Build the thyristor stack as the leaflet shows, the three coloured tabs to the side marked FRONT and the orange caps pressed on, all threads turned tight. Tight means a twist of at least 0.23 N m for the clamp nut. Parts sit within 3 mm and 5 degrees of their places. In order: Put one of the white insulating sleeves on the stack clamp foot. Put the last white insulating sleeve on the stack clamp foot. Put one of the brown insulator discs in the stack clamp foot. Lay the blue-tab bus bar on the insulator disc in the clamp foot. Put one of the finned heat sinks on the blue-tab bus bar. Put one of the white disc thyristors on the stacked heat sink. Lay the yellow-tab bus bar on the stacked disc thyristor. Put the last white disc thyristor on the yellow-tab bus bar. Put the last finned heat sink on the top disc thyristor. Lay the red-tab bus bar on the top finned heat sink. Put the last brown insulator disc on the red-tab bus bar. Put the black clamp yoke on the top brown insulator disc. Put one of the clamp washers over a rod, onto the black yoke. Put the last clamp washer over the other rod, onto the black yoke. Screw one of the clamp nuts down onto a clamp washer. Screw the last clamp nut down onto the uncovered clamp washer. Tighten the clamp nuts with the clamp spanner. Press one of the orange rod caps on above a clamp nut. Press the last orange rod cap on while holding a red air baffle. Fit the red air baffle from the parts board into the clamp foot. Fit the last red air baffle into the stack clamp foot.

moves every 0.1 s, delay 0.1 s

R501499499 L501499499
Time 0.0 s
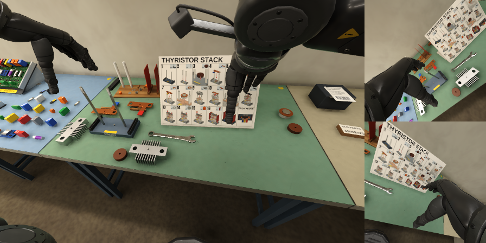C546 R529550313500600500534500594096t515488623i521606624m504606625r487607622l472604602e595513263 L433538330500600500466500406096t515512623i521394624m504394625r487393622l472396602e374531265 E520537

E490506
E466518
E439533
E424541
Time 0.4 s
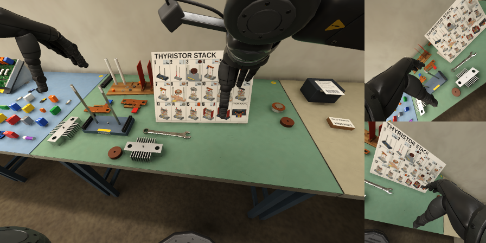C548 R523549315500600500527500596096t515488623i521606624m504606625r487607622l472604602e592512270 L426537326500600500473500404096t515512623i521394624m504394625r487393622l472396602e372530257 E516539

E432538
E456524
hold
hold
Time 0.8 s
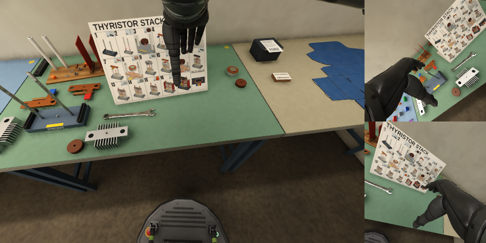C557 R499545320500600500501500600096t515488623i521606624m504606625r487607622l472604602e577508294 L402534305500600500499500400096t515512623i521394624m504394625r487393622l472396602e368527223 E500548

hold
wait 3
R501497498 L501496498
R501490498e499494499 L501490497e501489495
R501480497501500500500e498486496 L501480497501500500500e502475489
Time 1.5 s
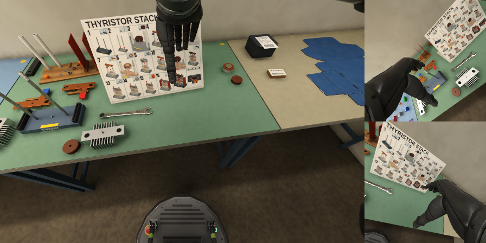C557 R498545320500600500500500600096t515488623i521606624m504606625r487607622l472604602e577508295 L402533304500600500500500400096t515512623i521394624m504394625r487393622l472396602e368525222 E500548

R501472497e498479494 L501472497e504463486
R501470497e498477493 L501469498e505459487
R501473499e498478494 L501472499e504462490
R501475501e499478494 L502475501e504463492
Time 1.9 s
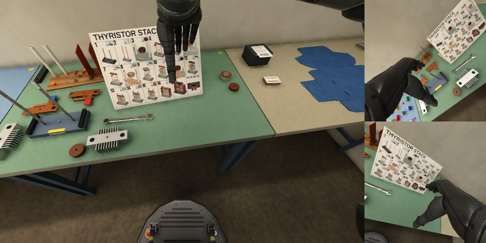C555 R498544324500600501500499600096t515488623i521606624m504606625r487607622l472604602e576509297 L402533308500600500500500400096t515512623i521394624m504394625r487393622l472396602e370520222 E500548

R501481502e499481496 L501480502e502469493
R501488502e500485497 L501487502e500475495
R501495501499500500500 L501495502e500487499
R502500501 L501500501500500500500e499498499
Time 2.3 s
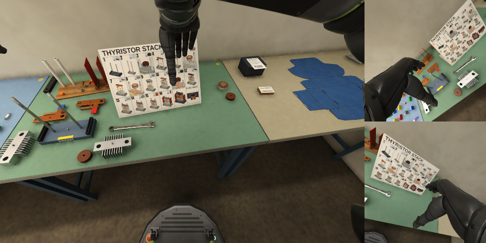C553 R498547329500600501500499600096t515488623i521606624m504606625r487607622l472604602e576513300 L402536312500600500500500400096t515512623i521394624m504394625r487393622l472396602e370520224 E500548

Le500502501
L501497500
R501497499
hold
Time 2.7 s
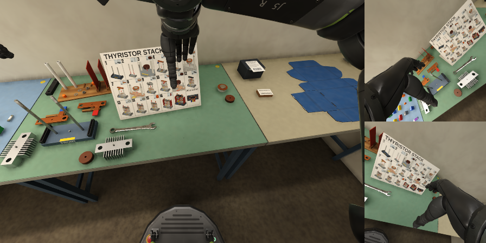C552 R498549330500600500500500600096t515488623i521606624m504606625r487607622l472604602e577514301 L402537313500600500500500400096t515512623i521394624m504394625r487393622l472396602e370520224 E500548

Rr500499500
Ri501500500m501500500r500482501l500495503
Ri502500500r501452490l503467506
Rm502500500r502437461l507440489
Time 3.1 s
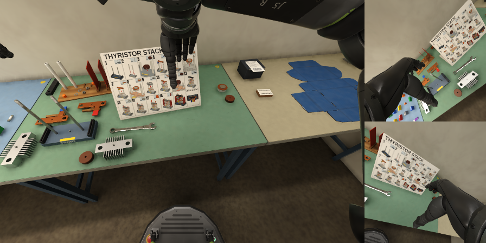C552 R498548330500600500500500600096t515488623i521606624m504606625r487603622l472604603e576514301 L402537313500600500500500400096t515512623i521394624m504394625r487393622l472396602e370520224 E500548

Ri502500500r502454449l507441461
Rr502480458l503468454
Rr501497482l501493467
Rl501501490
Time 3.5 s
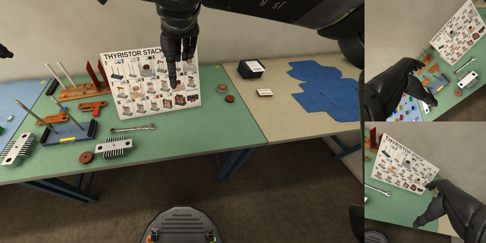C552 R498548330500600500500500600096t515488623i524605624m506606625r490540572l478538567e576514301 L402537313500600500500500400096t515512623i521394624m504394625r487393622l472396602e370520224 E500548

Rr500500495l500500496
Rl500500498 B503502505
Rr500500498l500500498 B508507515
Rr500500499 B514514528
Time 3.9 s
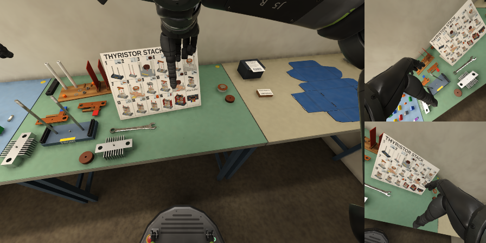C552 R498548330500600500500500600096t515488623i524605624m506606625r490540567l478539560e575514302 L402537313500600500500500400096t515512623i521394624m504394625r487393622l472396602e369520224 E500548

R498501502500500500500 B520520539
B526525550
B531530559
B535535567
